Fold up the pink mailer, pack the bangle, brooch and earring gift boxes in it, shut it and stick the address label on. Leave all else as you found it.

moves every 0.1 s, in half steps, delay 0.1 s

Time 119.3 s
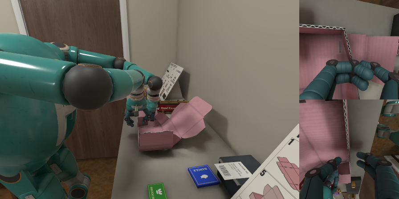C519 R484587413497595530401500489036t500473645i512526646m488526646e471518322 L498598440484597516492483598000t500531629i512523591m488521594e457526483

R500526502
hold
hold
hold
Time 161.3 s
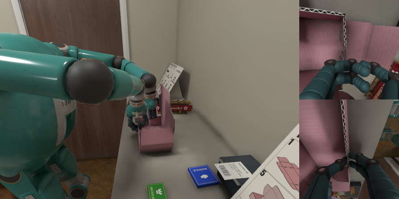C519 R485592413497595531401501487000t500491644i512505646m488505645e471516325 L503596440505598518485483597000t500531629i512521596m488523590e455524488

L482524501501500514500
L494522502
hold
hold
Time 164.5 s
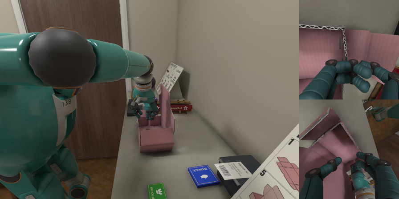C519 R495570399500594534410485542036t500473645i512526647m488526646e468503311 L500597440502598517487483598000t500531629i512523593m488522591e455526488

R519488473502536510500e491486482
R519488475502534510500e491484484
R521486475502536510500
R521486475502536510500
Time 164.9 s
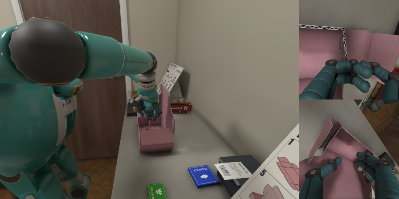C519 R499567393502593536426477564036t500473645i512526647m488526646e465501306 L500597440502598517487483598000t500531629i512523593m488522591e455526488

R521486475502536510500
R519486475502534510500
R519486473502534510500
R519486473502534510500
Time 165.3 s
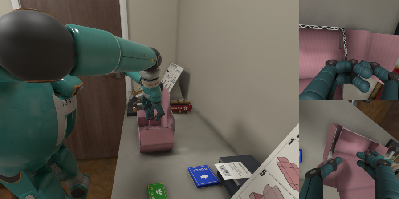C519 R504563387505593536448472581036t500473645i512526647m488526646e464499303 L500597440502598517487483598000t500531629i512523593m488522591e455526488

R521488471504536510500
R522490465508534510500
R520496455513530513500e480500465
R519506441521520511500
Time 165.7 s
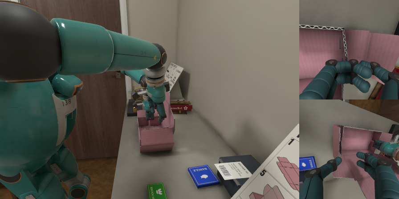C519 R508560380507592538473465590036t500473645i512526647m488526646e461498299 L500597440502598517487483598000t500531629i512523593m488522591e455526488

R515520435530508509500
R511534440536500508500
R506548454538496506500t500500501
R505566472536496504500
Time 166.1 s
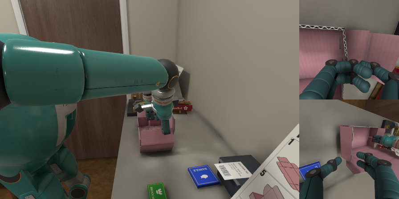C519 R511565368503581558481444580036t500473645i512526647m488526646e454504288 L500597440502598517487483598000t500531629i512523593m488522591e455526488

R505576488534496504500
R500566498528496503500e492566502
R500548500520496501500e494546506
R500524502510498500500
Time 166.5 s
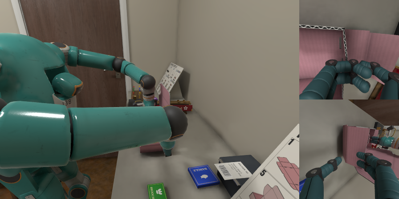C519 R511579365499566575481426565036t500473646i512526647m488526646e450520285 L500597440501598517487483598000t500531629i512523593m488523591e455526488

hold
R500502500
R500502500500500500500
hold
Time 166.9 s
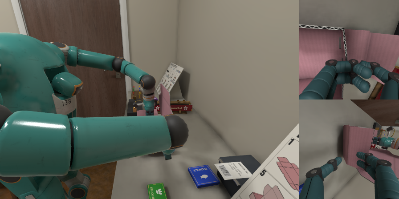C519 R511581365499564577481425563036t500473646i512526647m488526646e449523285 L500597440502598517487483598000t500531629i512523593m488523591e455525488

R500502502
R499510512502500500500
R497518524504500500500
R494520532504500500500
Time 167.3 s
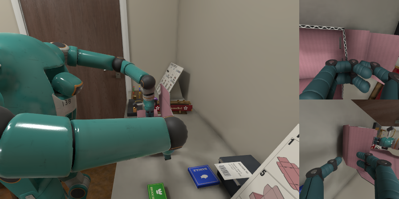C519 R511582367499563578481424562036t500473646i512526647m488526646e449524286 L500597440502598517487483598000t500531629i512523593m488523591e455525488

R494518538504498500500
R494514542
R496508542
R496500536
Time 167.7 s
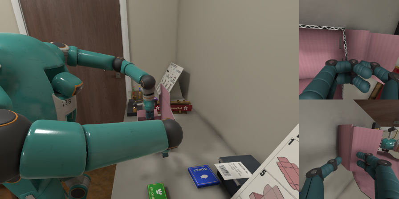C519 R509585376498561579480422560036t500473646i512526646m488526646e451528289 L500597440502598517487483598000t500531629i512523593m488523591e455526488

R497494530e512490509
R497490530492502500500
R496494532484504499500i500502501
R499496522480504497500
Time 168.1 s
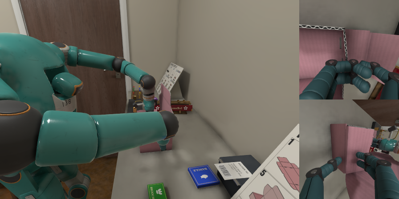C519 R509584382499564577480425563035t500473646i512525646m488526646e454526291 L500597440502598517487483598000t500531629i512523593m488523591e455526488

R499500512478504497500i500503501
R502502508476504497500
R502502506478502497500t500500499
R502502504486502499500
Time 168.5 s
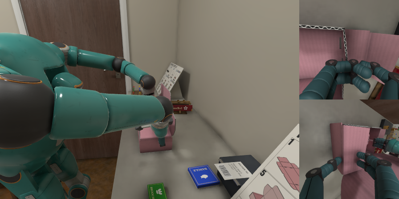C519 R508584384502576565481436575037t500473646i512527647m488526646e458518294 L500597440502598517487483598000t500531629i512523593m488522591e455526488

hold
hold
Rt500501500
Rt500502500i500497499m500499500
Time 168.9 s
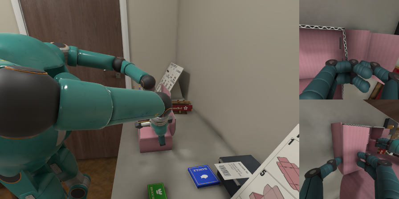C519 R509584385503578562481439577037t500472645i512527647m488526646e459515296 L500597440501598517487483598000t500531629i512523593m488522591e455526488

Rt500505499i500495499m500496500
R500500502
R498500502t500505499i500495499
hold
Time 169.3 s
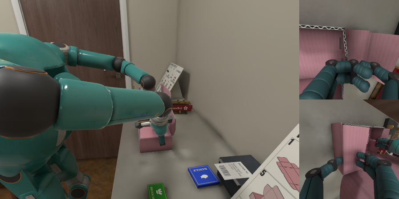C519 R508584385503578562481439577033t500474645i512525646m488523646e459515296 L500597440501598517487483598000t500531629i512523593m488522591e455526488

Rt500503500
Rt500502500i500498500
Rt500501500i500499500m500501500
hold
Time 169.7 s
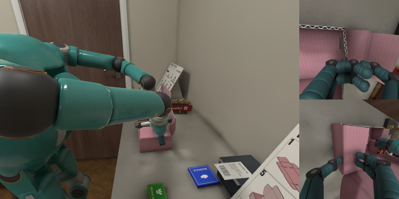C519 R508584385503578562481439577031t500474645i512524646m488522646e459515296 L500597440501598517487483598000t500531629i512523593m488522592e455526488

Rt500499500i500501500m500503500
hold
R500502504492500498500
R502504508478502497500t500498500i500502500m500502500
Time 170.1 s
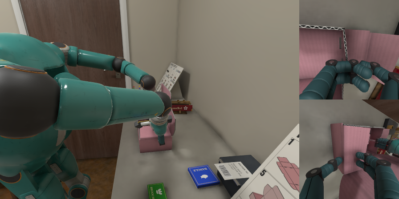C519 R508584385503579562481440578033t500474645i512524646m488525646e459515296 L500597440501598517487483598000t500531629i512523593m488522592e455526488

R503504512466504496500
R501504512462504496500i500502501e531448554
R501506512462506494500i500502501
R502506508462506494500
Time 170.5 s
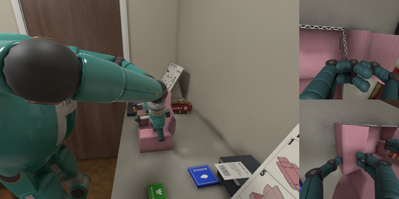C519 R508585387507591541481461590036t500473645i512525646m488526646e464507303 L499597440501598517487483598000t500531629i512523593m488522592e455526488

R502508508462506492500
R506508508463506488500i500501501
R508508506465504484500
R506508506469500482500
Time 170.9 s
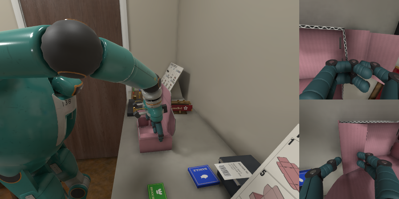C519 R509587388515598515484488598037t500472645i512527647m488526646e469500316 L499597440501598517487483598000t500531629i512523593m488522591e455526488

R504508504475492483500
R500506502481480485500i500499500e505484530
R498506498485470485500
R498506498485468483500
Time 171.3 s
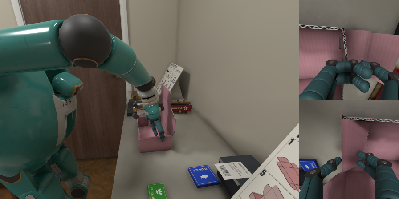C519 R510588388527596500474507596038t500472645i512528647m488526646e471496326 L499597440501598517487483598000t500531629i512523593m488522591e455526488

R498508498485468485500i500498499
R500508498485468485500i500497499
R504508498485468483500
R504508496485468483500t500501500
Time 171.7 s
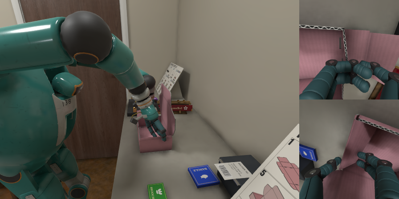C519 R510589388538592498453522586038t500472645i512528647m488526646e472495328 L499597440501598517487483598000t500531629i512523593m488522591e455526488

R506508496485468485500i500496499
R508508496485470485500
R510508494487470485500
R510508492487470485500i500495499
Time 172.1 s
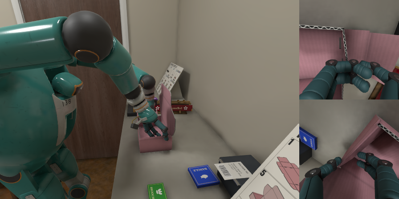C519 R511590388550587499438537569038t500472645i512528647m488526646e472494329 L499597440501598517487483598000t500531629i512523593m488522591e455526488

R508510490485472485500i500494499
R506510490487476487500t500502500e502498504
R502510490488480489500i500492499
R502508492490484492500i500491499
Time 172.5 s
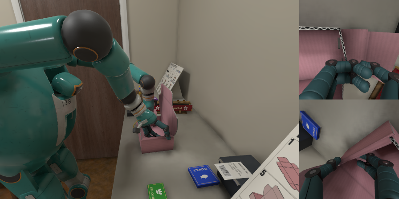C519 R512591387558581502430548553040t500471646i512530647m488526646e472494329 L499597440502598517487483598000t500531629i512523593m488522591e455526488

R502504492492488496500
R502498492494492498500t500504500i500490499
R502496492494494498500t500505499i500489498
R500492494494492496500i500487498
